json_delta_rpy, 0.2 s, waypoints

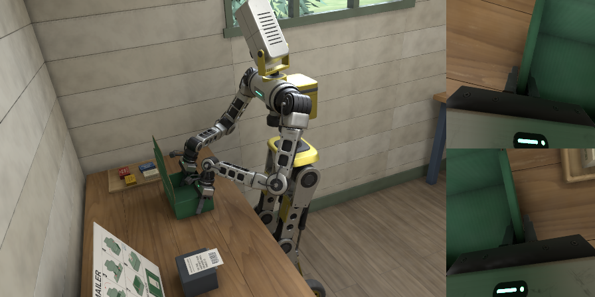R 497 -111 25, 44 -3 -90, 11 -99 8, 14. L 466 136 25, 41 11 -90, 10 -99 -8, 14. Base. Camera 584 1304 892, -19 -87 -45, -96 27 -10

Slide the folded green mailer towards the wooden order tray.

{"right": {"position": {"x": 63.2, "y": 3.2, "z": 0.0}, "rotation": {"roll": -0.4, "pitch": -0.2, "yaw": -0.2}, "grip": 0.10}, "left": {"position": {"x": 65.8, "y": 12.8, "z": 0.0}, "rotation": {"roll": 0.4, "pitch": -0.7, "yaw": 0.0}, "grip": 0.11}, "base": {"forward": -0.1, "left": 0.0, "turn_left": 0.0}}
